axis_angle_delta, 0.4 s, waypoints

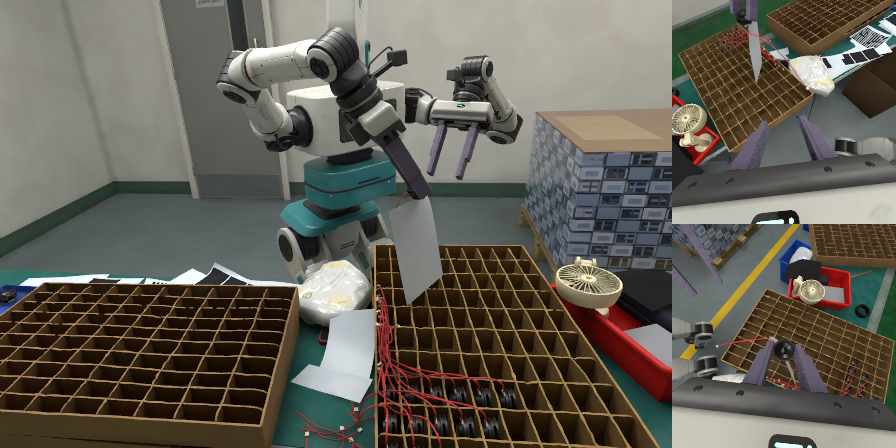R 606 -257 298, 21 48 -85, 92 -39 1, 39. L 467 -35 241, 21 -58 -79, -94 -34 0, 58. Camera 1130 -766 554, -77 49 -41, 56 83 -6

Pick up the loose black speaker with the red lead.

right position: -6.3 7.1 -12.7; rotation: 0.05 0.03 1.00 5.5; gripper: 3.0
left position: 0.2 0.2 0.1; rotation: 0.91 -0.36 -0.19 0.3
